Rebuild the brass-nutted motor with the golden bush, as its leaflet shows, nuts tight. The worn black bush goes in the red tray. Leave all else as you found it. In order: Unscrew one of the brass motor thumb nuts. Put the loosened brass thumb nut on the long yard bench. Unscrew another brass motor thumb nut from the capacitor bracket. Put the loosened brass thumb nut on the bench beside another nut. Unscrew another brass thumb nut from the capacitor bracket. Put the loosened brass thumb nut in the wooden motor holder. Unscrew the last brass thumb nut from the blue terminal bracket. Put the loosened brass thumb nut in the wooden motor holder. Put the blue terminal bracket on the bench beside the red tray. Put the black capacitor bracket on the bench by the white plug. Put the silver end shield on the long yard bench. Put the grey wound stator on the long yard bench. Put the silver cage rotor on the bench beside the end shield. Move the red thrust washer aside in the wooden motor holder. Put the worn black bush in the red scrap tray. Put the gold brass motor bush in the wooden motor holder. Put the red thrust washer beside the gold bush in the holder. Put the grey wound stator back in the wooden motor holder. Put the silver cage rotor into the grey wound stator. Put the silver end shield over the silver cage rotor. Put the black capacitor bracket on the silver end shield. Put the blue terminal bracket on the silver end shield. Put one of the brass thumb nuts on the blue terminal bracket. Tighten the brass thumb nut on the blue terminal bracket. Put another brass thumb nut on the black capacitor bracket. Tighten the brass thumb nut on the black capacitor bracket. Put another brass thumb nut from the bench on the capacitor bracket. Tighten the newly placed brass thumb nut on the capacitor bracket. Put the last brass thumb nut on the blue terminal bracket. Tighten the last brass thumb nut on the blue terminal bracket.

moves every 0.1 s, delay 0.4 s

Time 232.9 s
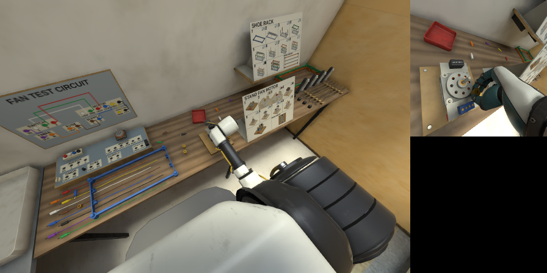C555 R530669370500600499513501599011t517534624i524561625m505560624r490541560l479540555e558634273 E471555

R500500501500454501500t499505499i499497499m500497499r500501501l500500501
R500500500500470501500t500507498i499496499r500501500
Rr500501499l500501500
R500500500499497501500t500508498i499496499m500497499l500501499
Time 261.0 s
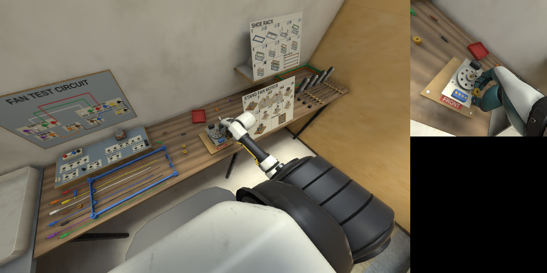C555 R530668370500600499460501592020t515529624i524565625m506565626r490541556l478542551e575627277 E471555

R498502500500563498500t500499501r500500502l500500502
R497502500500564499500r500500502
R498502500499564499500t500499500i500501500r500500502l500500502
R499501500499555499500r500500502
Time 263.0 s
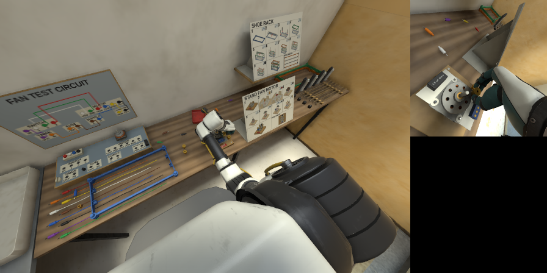C555 R530669370500600499567501574013t515533624i523562625m506561625r490540563l479539557e543636276 E471555

R500500500500444501500t500511496i499496498m501496498r500501497l500501498
R499500500500447501500t499509497l500501498
R499500500499449501500i499496499m501496499
R499500500499452501500t500513496i499494499m500493498r499501499l500501499
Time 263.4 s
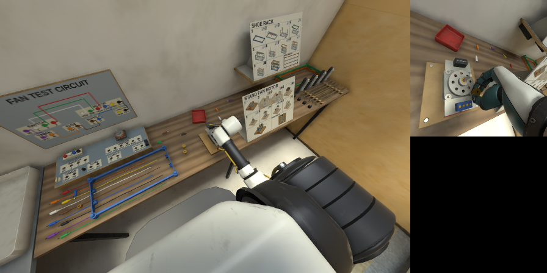C555 R530669370501600499499501600012t516534624i523561625m505560624r490540560l479539555e562633273 E471555

R500499500500465501500t502519493i499492497m500490496
R499500499500482501500t502518494i499493497m499491496r500501499l500501499
R499500499t501515495i499494498m500493497r500501499
Rt501510497i499497499m500495498l500501499
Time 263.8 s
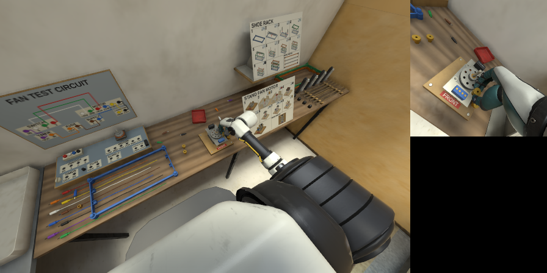C555 R530669370501600500431501573014t514533624i523562625m506561625r490541557l479540552e581622281 E471555

Rt501512496i499496499r500501499
Rt501508497i499497499m500496498
R499500499500501500500t500502500i500499500m500499500r500500501
R499500499500507500500t500499500i500501500m500501500r500499501l500499500
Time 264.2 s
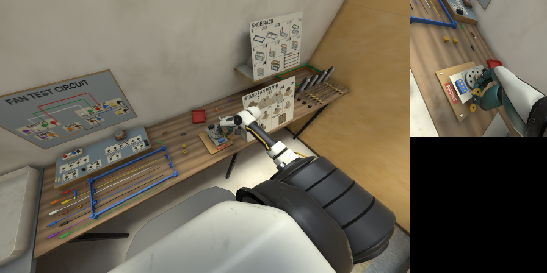C555 R530669370500600500412500548013t515533624i524561624m506561625r490542556l478541551e584618287 E471555

R499500499500524500500t500497500i500503500m500503500
R499500499500539500500
R499499498500548500500
R499499499500551499500t500499500m500502500r500500501l501500501
R499500500500555499500t500499500r500499502l500500503
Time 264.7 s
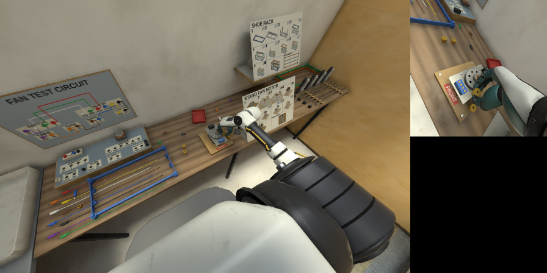C555 R530669370500600500416500554016t514531624i524563625m506562625r490542557l478542551e584618287 E471555

R499500500500558499500
R499501500500561499500r500500503l500500503
R498501500500561498500t500499500r500500504
R498502500500561498500i500501500r500500504l501498503
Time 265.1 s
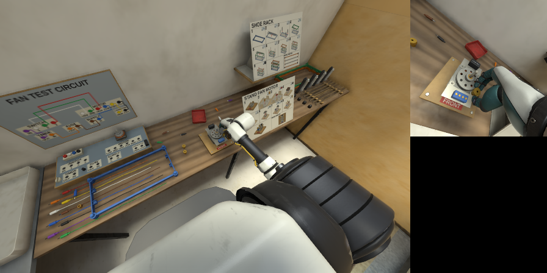C555 R530668370499600499465501594021t514529624i523565625m506565625r490542557l478541551e577626277 E471555

R498502500500561498500r500499505l501498503
R498502500500562498500t501499501r500499503
R498501500500561498500r500500502l501499502
R499500500500551498500m500501500r500500501l500500502
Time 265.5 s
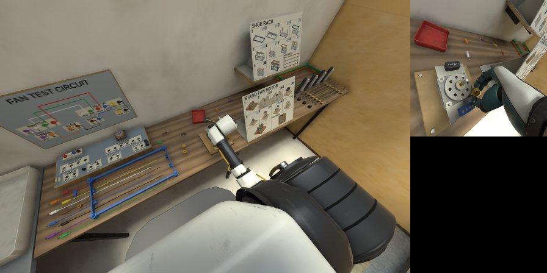C555 R530668370498600499544501590022t514529624i523565625m506566625r490541561l478541555e552635274 E471555

R499500499500529499500
Ri500500501
hold
hold
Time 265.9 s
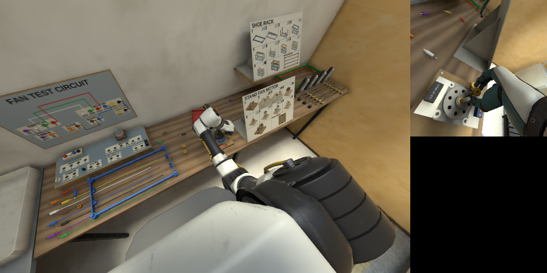C555 R530669370499600501598501521024t515527624i523566625m506566625r490540565l479539558e530631288 E471555

Rt500505500i500495500m500496500
R500500500500496500500
R500500500500476500500m500496500
R500501499500455500500t500508497i499495498m500498498
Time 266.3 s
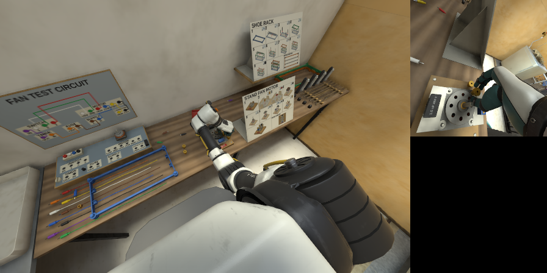C555 R530669370499600501599501513024t515527625i523566626m506567625r490540565l478539559e529630290 E471555

R500501498500443500500t501510496i499495498m500497498r500500497l501500497
R500500498500440500500
R501500499501439500500t500513496i499493498m500494498r500500497
R501500499501439500500t501523491i499488496m500490496r500500497l500500498
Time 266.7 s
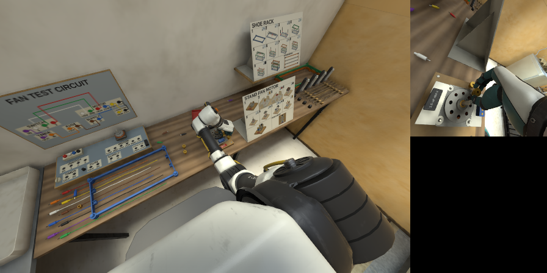C555 R530669370499600500594501533016t515531625i524562626m506563625r490540565l478539559e530631288 E471555

R500500499501439500500t502531486i498484494m499486494l500500498
R500500499500439501500t501530486i498485494m499487494r500500497l501501498
R500499500500442501500t501528488r500500497l501501498
R500499500500445501500t500524491i497487496m500489496l500501498
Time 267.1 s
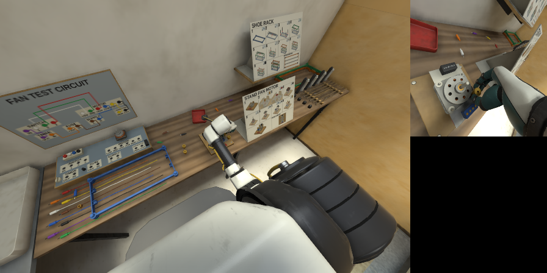C555 R530669370500600499541501591014t517533623i523561625m506562624r491540562l479539556e546636275 E471555

R500499500500448501500t501520493i497489497m500491497r499501498l500500498
R500500500500450501500t502516494i498492497m501493497l500501498
R500499501500456502500t502510497i499494498m501495498r499501499
R500498501499473502500t501506498i499496498m501497498r500501499l500501499
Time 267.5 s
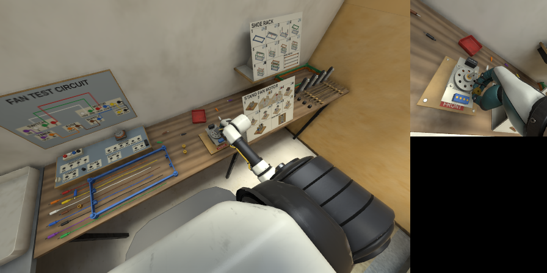C555 R530669370501600500462501592011t515535623i525560625m505562624r491540559l479540554e571629275 E471555

R499497500499490501500t501504499i499497499m500497499r500501499
R499498499t501503499i499498499m500498499r500502499
Rt501505499i499497499m500497499
Rt502509498i499496499m500495499
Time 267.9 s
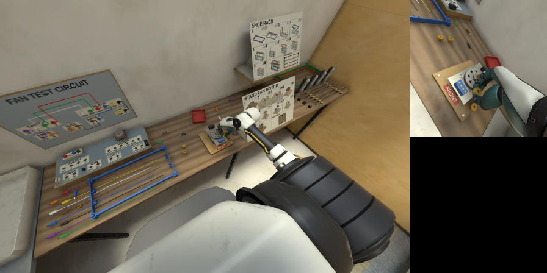C555 R530669370501600500414500552013t514534624i524561625m506563625r490541557l479541551e584619285 E471555

Rt502511497i499494499m500494498
hold
Rt501509497i499495498m500495498
Rt501506498i499496499m500497499
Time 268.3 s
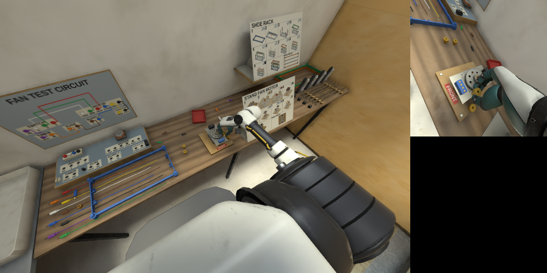C555 R530668370500600500412500548014t515533624i524561625m506563625r490543556l478541551e585617288 E471555

Rt501504499i499497499m500498499
Rt501505499m500497499
hold
hold
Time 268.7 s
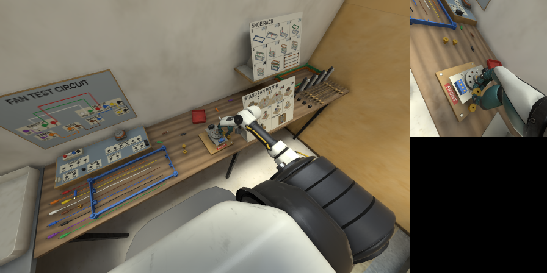C555 R530668370500600500413500548014t515533624i524561625m506563625r490543556l478541551e585617288 E471555

R499497500t501505499i499498499m500498499r500500501l500500501
R499493501500501500500t501504499
R499492506500505500500
R500493513500511500500r500500501
